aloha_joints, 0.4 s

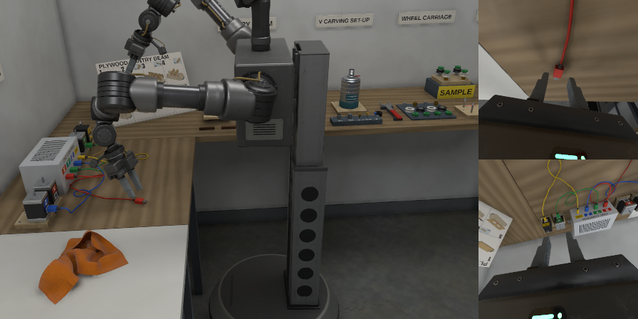R joints 139 22 -111 116 -68 11 -1, 534 -150 1180, 48 3 -88, -5 100 0, 31. L joints 102 17 -124 93 -73 29 143, 469 210 886, -36 12 -93, -30 -95 0, 37. Torso joints 715. Base. Camera 88 1452 1628, 3 -89 -45, -100 -2 -3
[1.788, 0.294, -2.158, 1.625, -1.272, 0.500, 2.504, 0.33, 2.429, 0.392, -1.944, 2.017, -1.191, 0.198, -0.012, 0.28, 0.715, 0.000, 0.000, 0.000]

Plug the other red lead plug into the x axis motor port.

[1.734, 0.296, -2.181, 1.620, -1.231, 0.449, 2.514, 0.34, 2.424, 0.390, -1.945, 2.021, -1.189, 0.191, -0.008, 0.28, 0.718, 0.000, 0.000, 0.000]
